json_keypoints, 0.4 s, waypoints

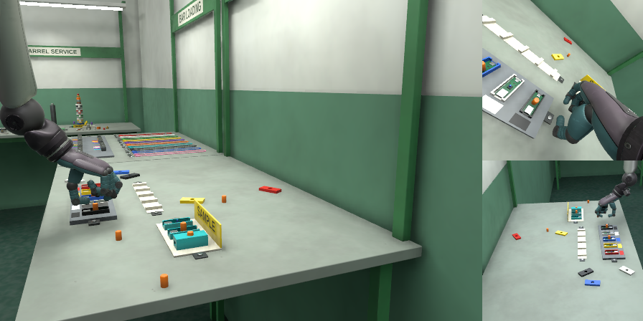R 400 149 45, 4 3 -100, 89 45 5, 15, tips 18 26 106, 17 68 107, 6 44 74, -10 40 66, -21 39 59. Base. Camera 759 -671 302, -5 98 -19, 100 5 -1
{"arm": {"points": [395.0, 145.7, 164.9, 384.4, 141.0, 44.1, 415.7, 156.7, 45.9], "thumb": [17.5, 25.9, 106.1], "index": [17.1, 68.3, 107.3], "middle": [6.5, 43.6, 73.8], "ring": [-9.7, 40.3, 65.8], "little": [-20.9, 39.2, 59.2]}, "base": [0.0, 0.0, 0.000]}

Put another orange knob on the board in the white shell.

{"arm": {"points": [469.6, 63.1, 154.9, 459.4, 57.6, 34.2, 489.2, 74.7, 35.8], "thumb": [17.4, 25.7, 106.1], "index": [17.7, 67.8, 108.0], "middle": [6.5, 43.6, 73.9], "little": [-21.1, 39.3, 59.1]}, "base": [0.9, -0.4, 0.000]}
